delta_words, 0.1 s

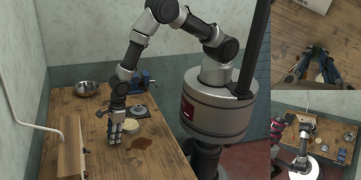R -98 716 818, -13 99 -5, -39 0 92, 28. Camera 754, 0 50 86, 100 0 0

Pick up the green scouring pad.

R right 7 up 12 near 8 cw 8 close 2
